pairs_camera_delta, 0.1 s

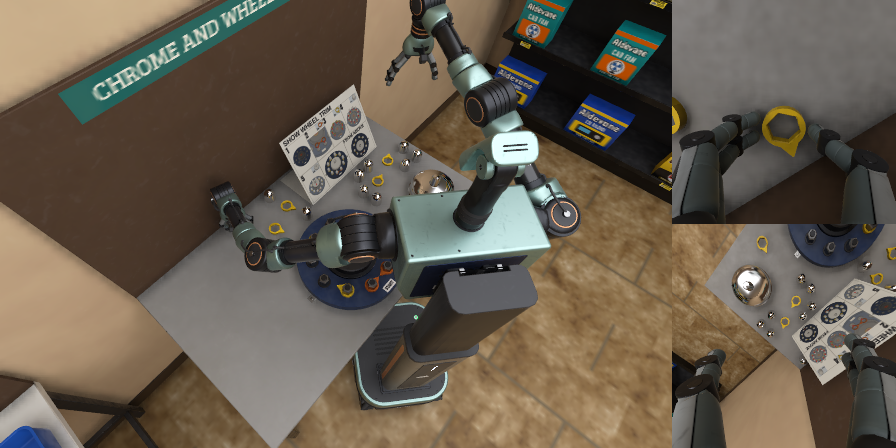R 238 -462 1177, 0 50 86, -99 10 -6, 126, tips 0 -75 146, 12 74 147, -12 74 147. L -378 17 1460, 0 50 87, -99 9 -5, 53, tips 0 35 146, 12 -34 146, -12 -35 146. Base. Camera 1292, 0 -50 -87

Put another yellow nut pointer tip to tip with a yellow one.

R: position x=+0 y=+0 z=+0 | L: position x=+0 y=+1 z=+2 rotation rx=+0.0 ry=-0.1 rz=+0.1 grip=+1 thumb thumb_x=+0 thumb_y=+0 thumb_z=+0 index index_x=+0 index_y=+0 index_z=+0 middle middle_x=+0 middle_y=+0 middle_z=+0 | base forward=+0 left=+0 turn_left=+0.0
